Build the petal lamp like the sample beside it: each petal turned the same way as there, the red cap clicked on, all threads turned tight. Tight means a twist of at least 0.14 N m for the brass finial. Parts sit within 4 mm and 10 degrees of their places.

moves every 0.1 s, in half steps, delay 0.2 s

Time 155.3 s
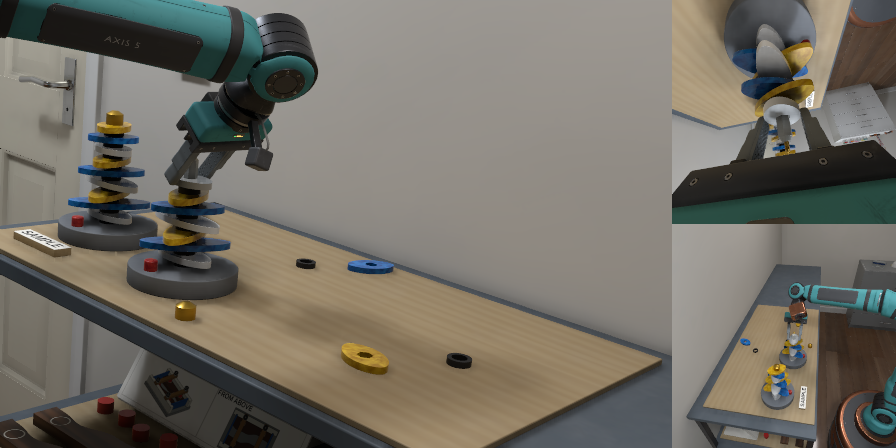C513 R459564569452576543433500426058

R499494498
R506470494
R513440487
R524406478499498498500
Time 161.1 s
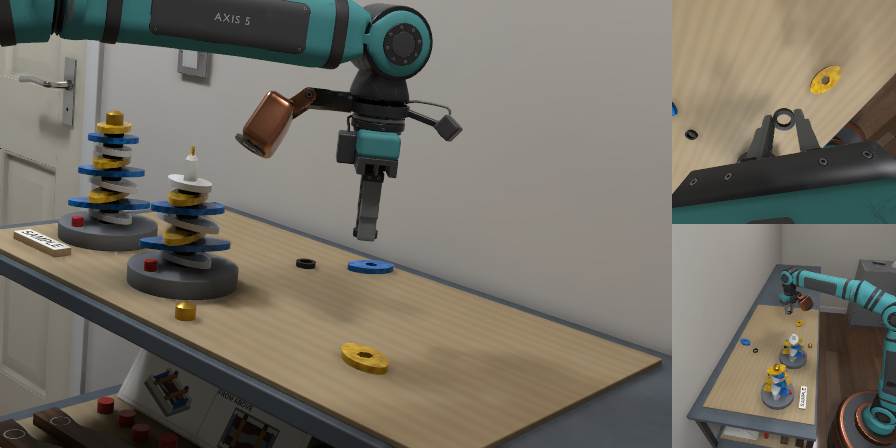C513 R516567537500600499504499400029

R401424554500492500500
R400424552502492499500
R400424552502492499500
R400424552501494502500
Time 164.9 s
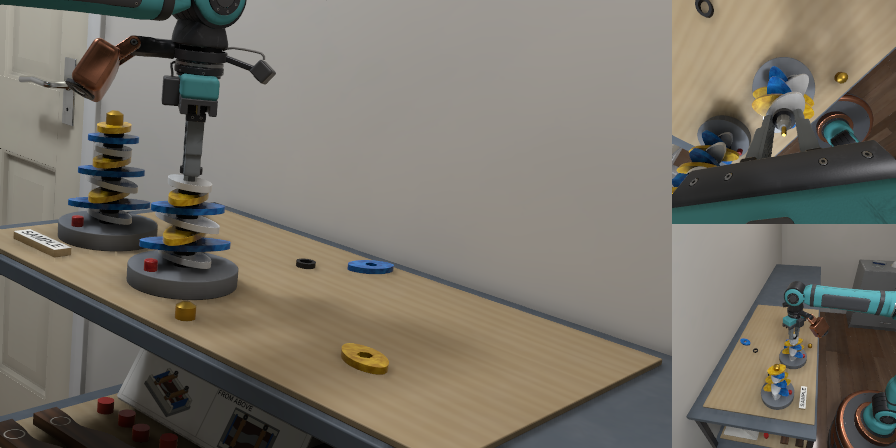C513 R460563568500600500519500402029

hold
R499494498500500500516
R507472500
R522452505500498500500
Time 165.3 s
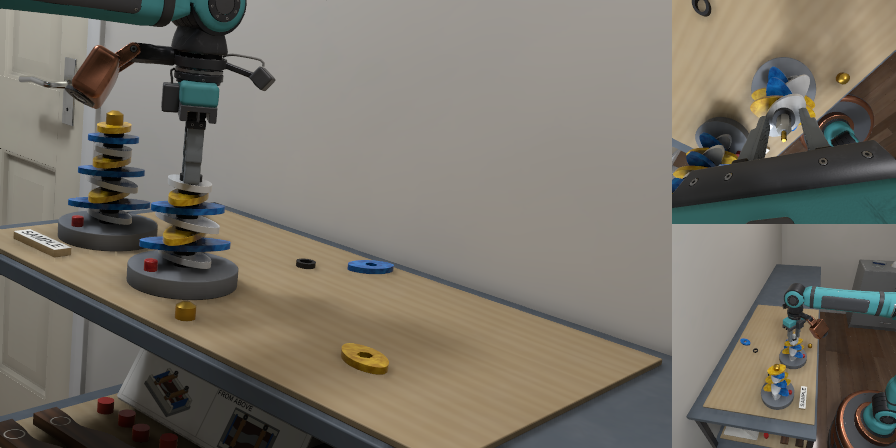C513 R460564568500600500519500402042

R560458516502496499500
R595482527502494499500
R621508534500492500500
R630516536500490500500
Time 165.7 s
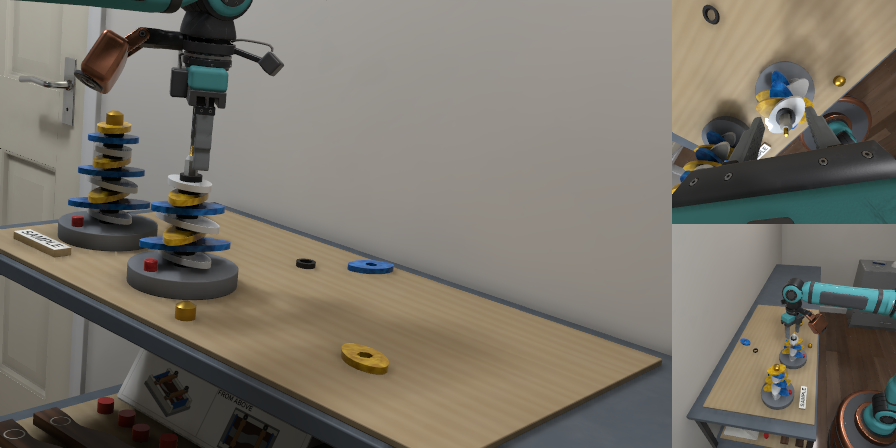C513 R466558569500600500521500402058

R630518536500490500500
R629516534501490497500
R628518537499492498500
R626522541501492497500
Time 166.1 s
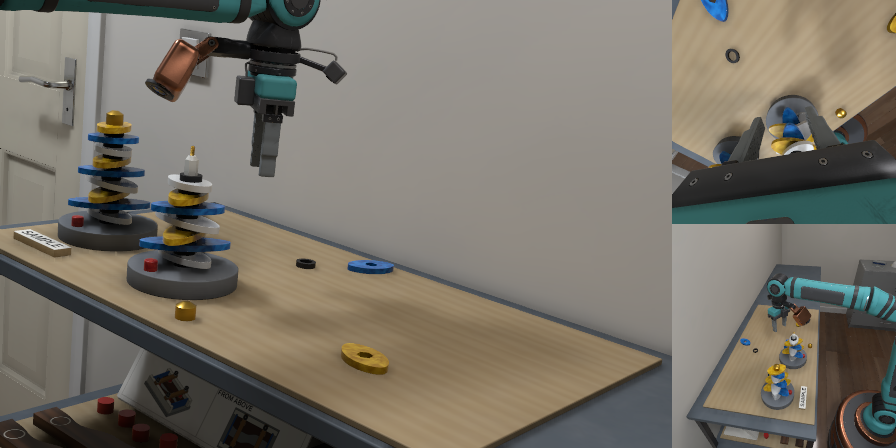C513 R489560576499600500526500403058

R618532550500492500500
R607544560502492499500
R587560573500492500500
R566572584501492497500
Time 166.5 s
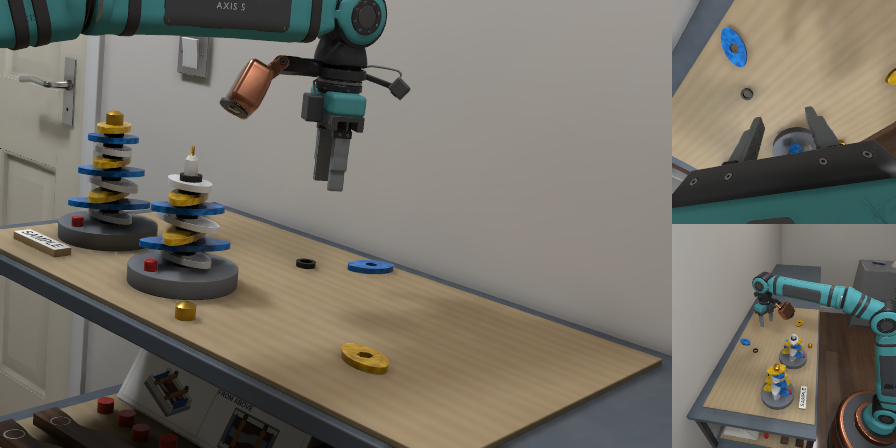C513 R511565584499600500531500405058

R545582592
R533584593501494497500
R524574582
R518558565500496500500
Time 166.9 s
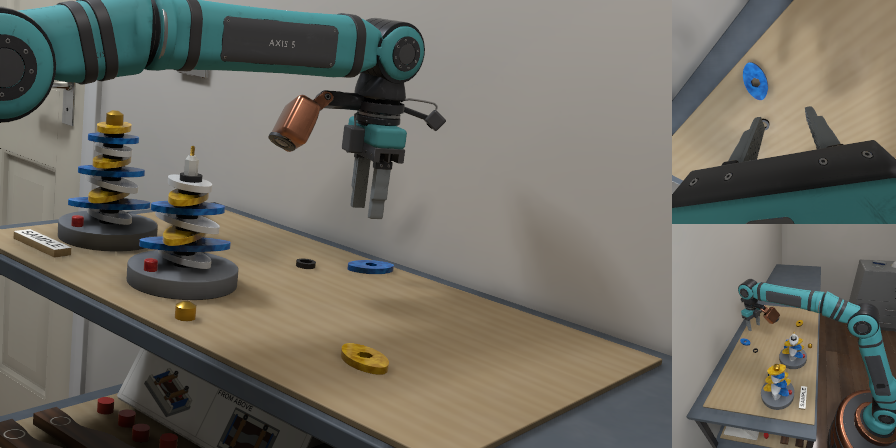C513 R523578598500600500535500406058

R509534537
R502514515
hold
hold
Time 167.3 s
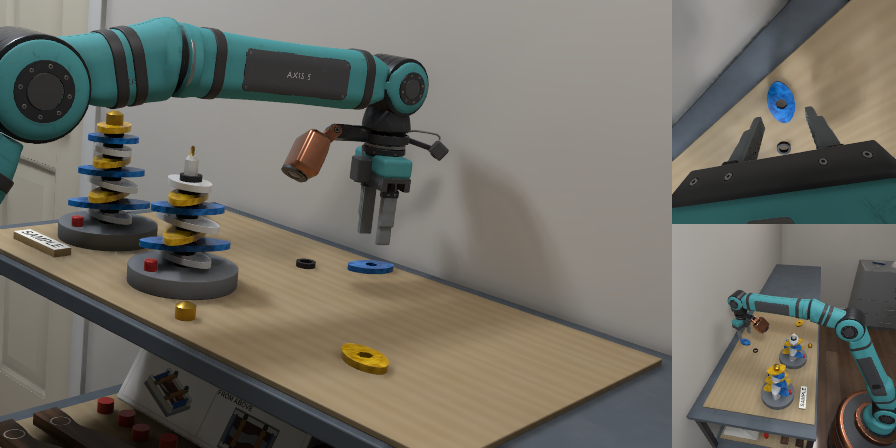C513 R526588609500600499537499407058

hold
R500528500502502499500
R502556499
R501570497500502500500
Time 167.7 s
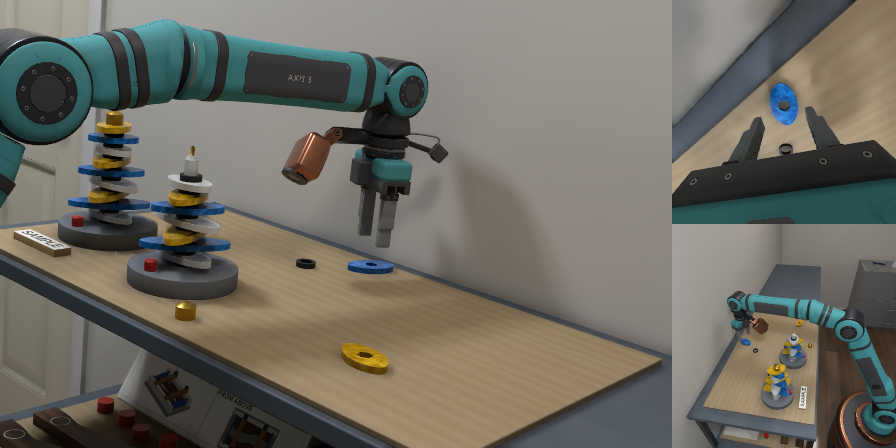C513 R527589609500600500537500407058

R501558497
R499532498
R499510498
R499500498
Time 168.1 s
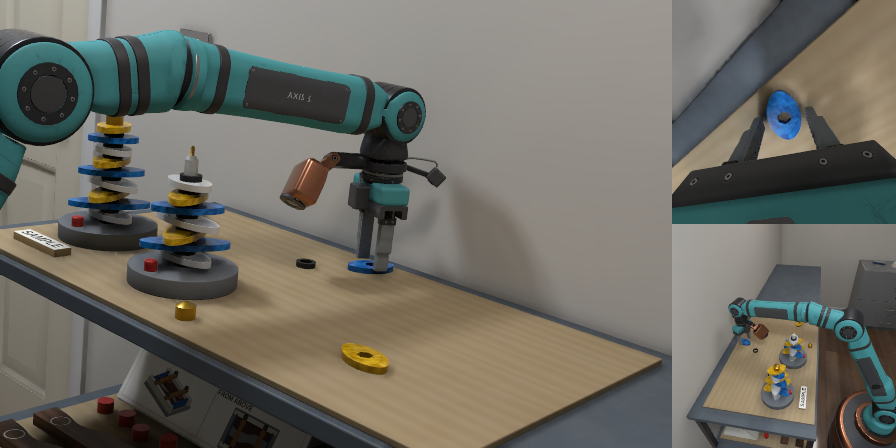C513 R527599609500600500536500407058

R499500498500500500476
hold
hold
hold
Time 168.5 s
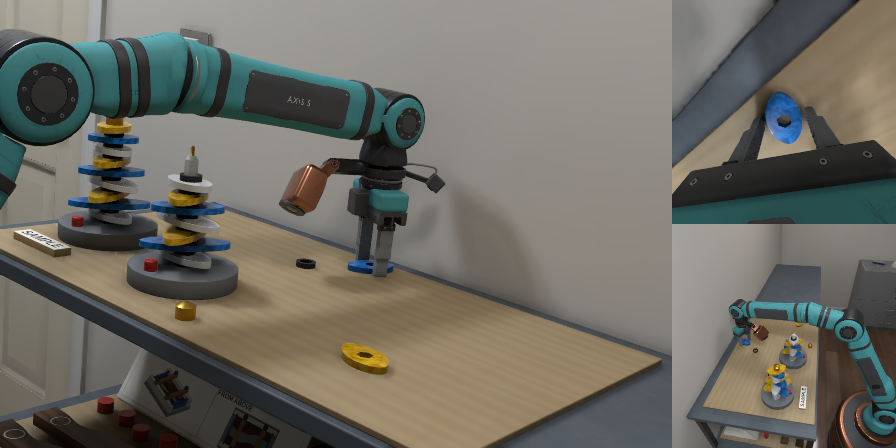C513 R527600609500600500536500407056

R498494497
R494470494
R485440491
R462412477
R437402462500502500500
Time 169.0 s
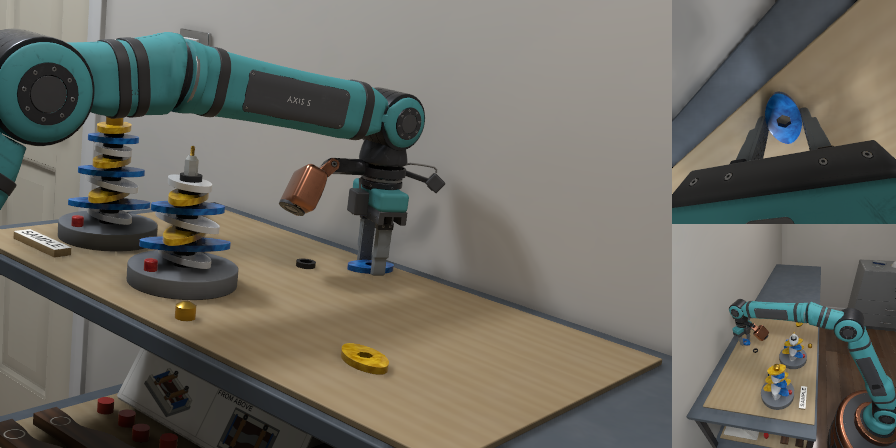C513 R527600609500600500536500407045

R422402448
R414402443
R411406443500502500500
R411406443
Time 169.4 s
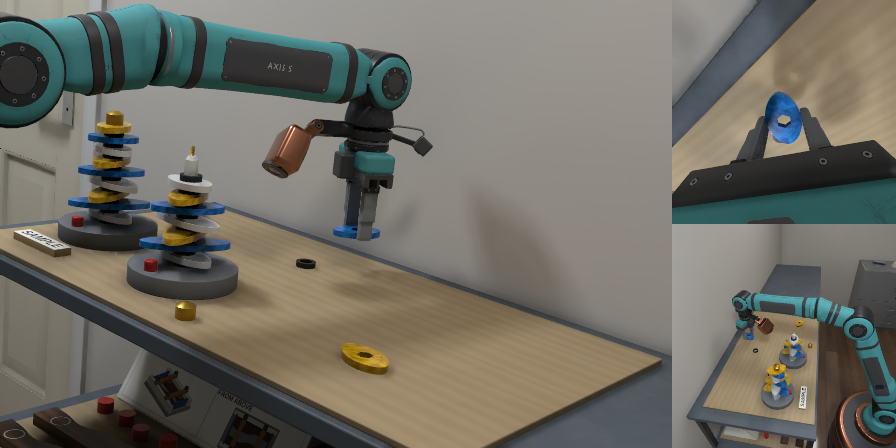C513 R518584604500600500535500406045

R411406443
R413406442501502502500
R411408443
R411408443
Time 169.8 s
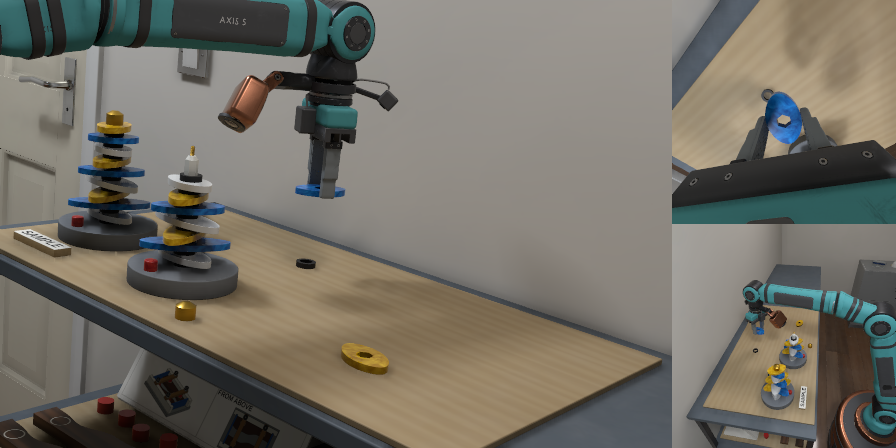C513 R501566593501600500534500406045

R411408443498502501500
R411406443
R410410441498502501500
R407420441500502500500
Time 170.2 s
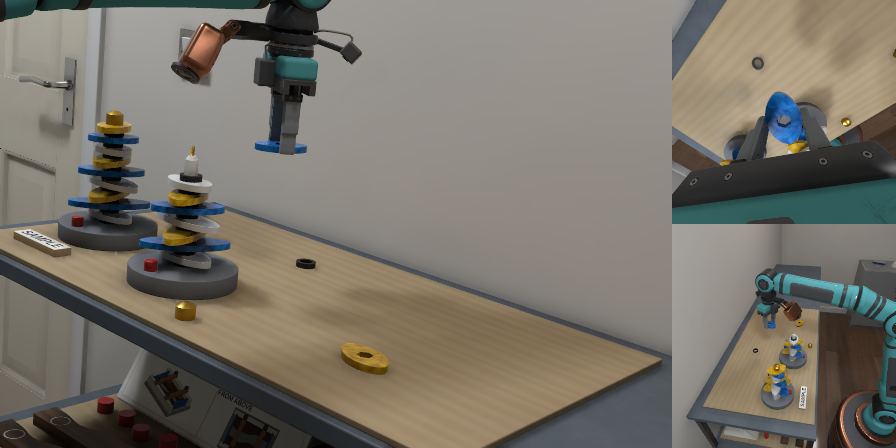C513 R487552584500600501534500406045

R404460438
R407508441500502500500
R427558452
R452584469
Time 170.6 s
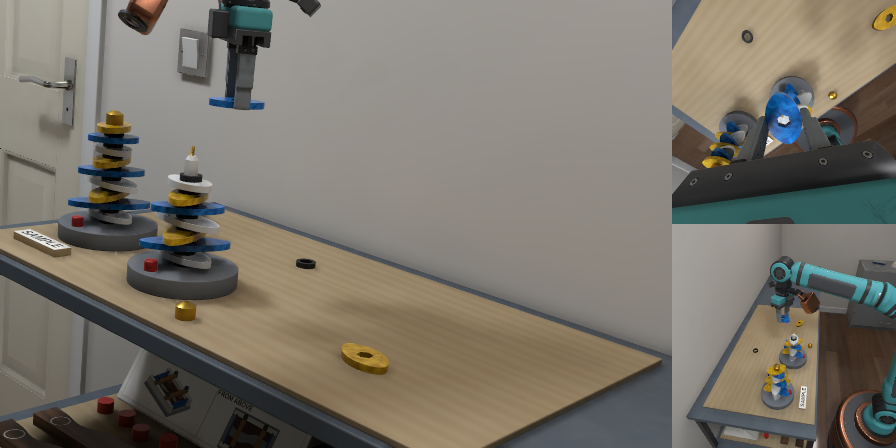C513 R469539573500600500532500405045

R476586485
R491570494
R496538498500502500500
R499516498
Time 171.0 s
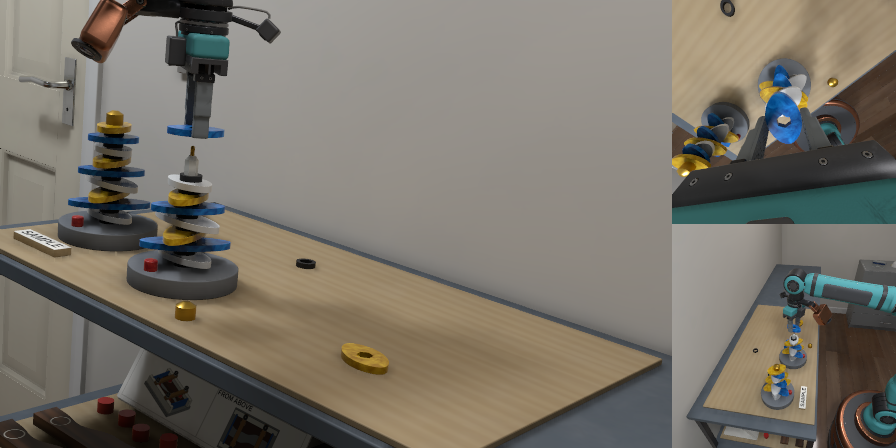C513 R461553568500600500532500405045

hold
hold
R499496498
hold
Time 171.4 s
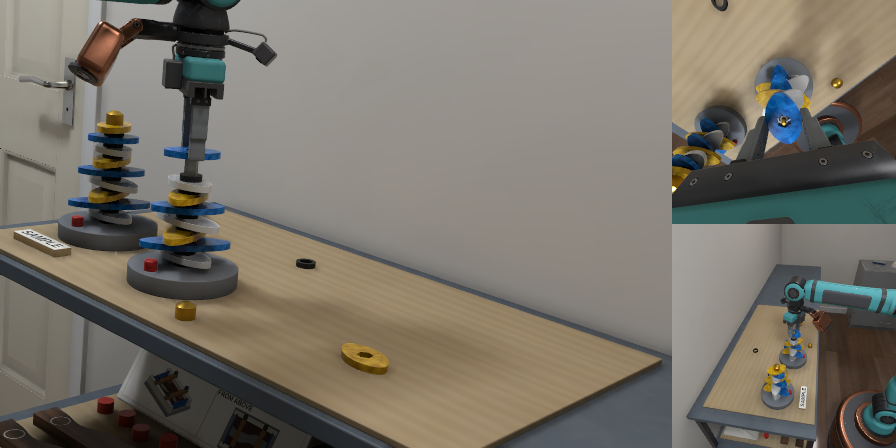C513 R461556568500600500531500405045

R499500498
R499504498
R499506498
R499506498
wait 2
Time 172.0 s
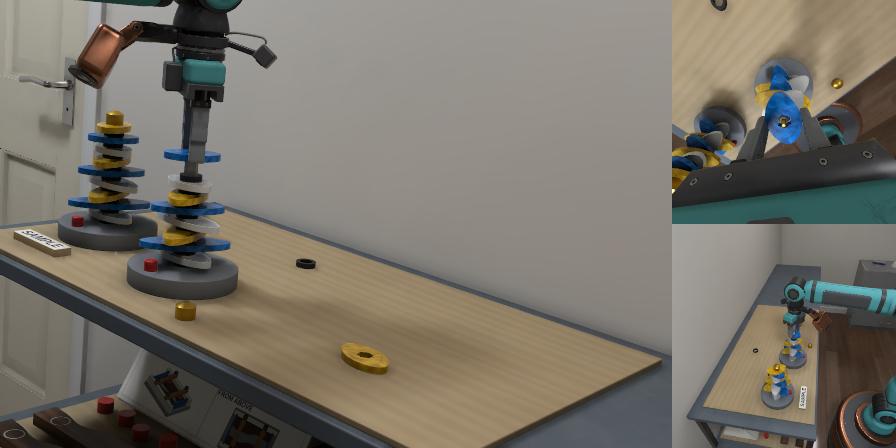C513 R461557568500600500531500405045

hold
R497512499
R497524499
R497526499
R498516497500500500513
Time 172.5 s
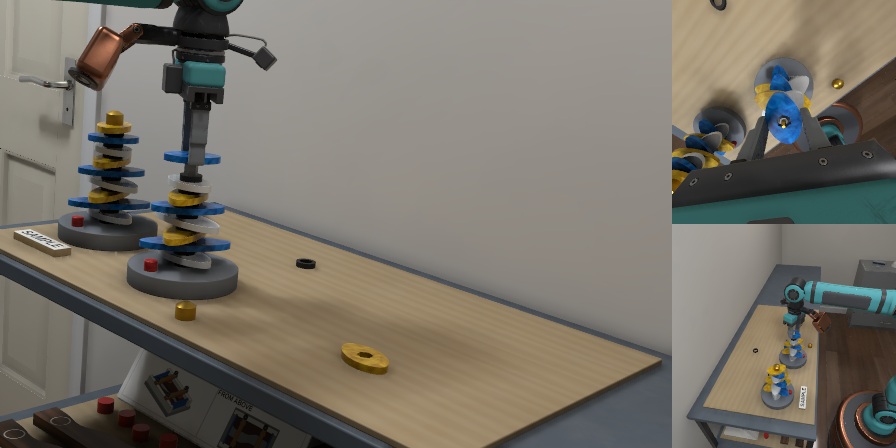C513 R461558568500600500531500405045

hold
hold
R499500498
R503496501
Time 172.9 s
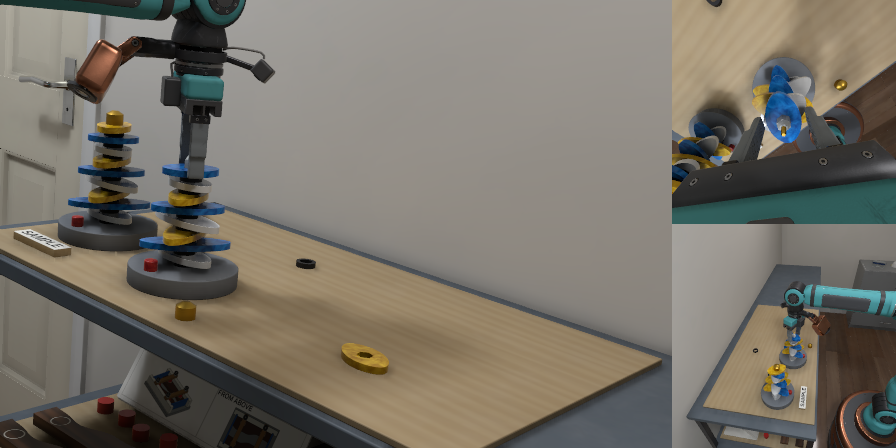C513 R460562568500600500531500405058

R518476505
R537454517500502500500
R566446536500508500500
R586456557500514500484
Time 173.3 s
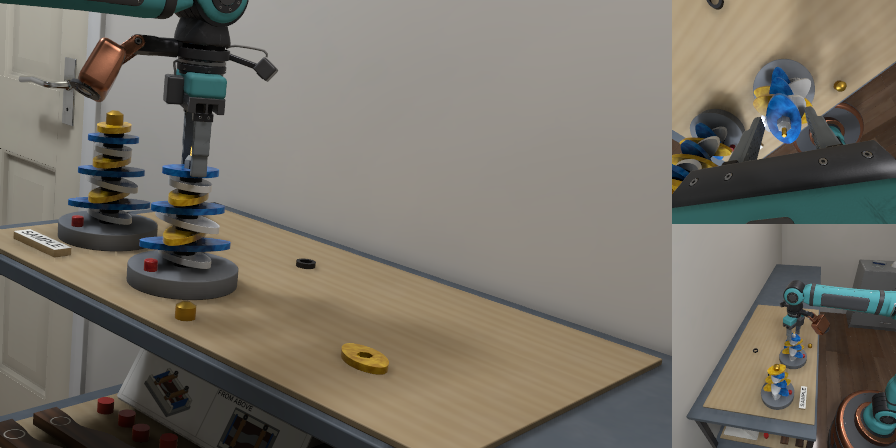C513 R463559569500600500531500405058

R595488574500522500500
R593520585500528500500
R585548588502534499500
R581564586502536499500
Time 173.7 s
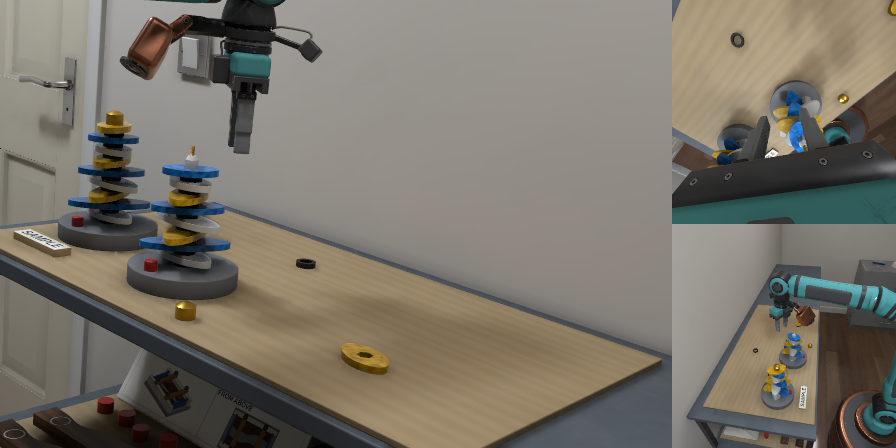C513 R477554578500600500522500402042

R575576580502540499500
R568588573500542500500
R558602565500544500500
R549608554502544499500
